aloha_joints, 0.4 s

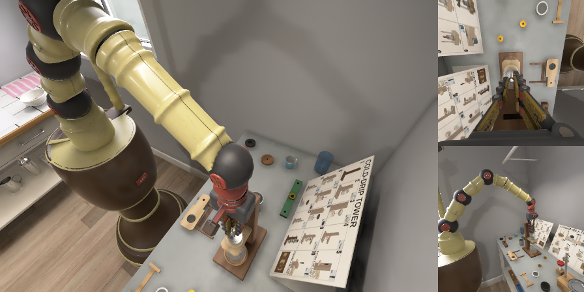R joints 6 36 9 82 0 53 -93, 703 -73 245, -1 0 -100, -100 5 1, 11. Torso joints 258. Base. Camera 827 -278 838, -39 56 -74, 87 49 -8
[0.108, 0.622, 0.155, 1.438, -0.005, 0.929, -1.625, 0.08, 0.258, 0.000, 0.000, 0.000]

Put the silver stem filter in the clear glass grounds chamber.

[0.107, 0.617, 0.153, 1.439, -0.006, 0.934, -1.628, 0.14, 0.258, 0.000, 0.000, 0.000]
